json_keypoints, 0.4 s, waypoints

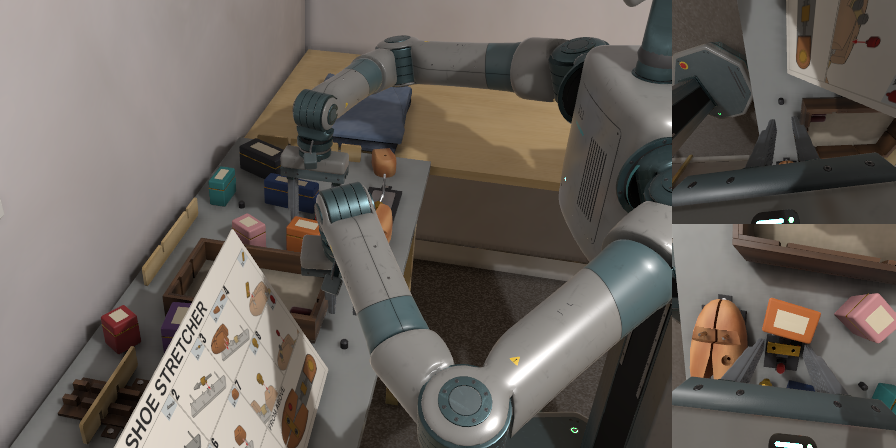R 568 -252 29, 0 1 -100, 97 -26 0, 73. L 522 89 93, -4 -34 -94, 99 -11 0, 29. Base. Camera 587 1065 905, -4 -83 -55, -100 4 2
{"right": {"points": [567.7, -252.4, 148.9, 523.2, -239.7, 28.8, 612.8, -263.8, 29.0]}, "left": {"points": [526.4, 129.5, 205.7, 546.1, 86.0, 93.0, 497.9, 91.4, 92.9]}, "base": [0.0, 0.0, 0.000]}

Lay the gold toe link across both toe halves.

{"right": {"points": [567.1, -251.4, 148.7, 534.7, -242.6, 28.5, 601.5, -260.0, 29.0]}, "base": [-0.1, 0.0, 0.000]}
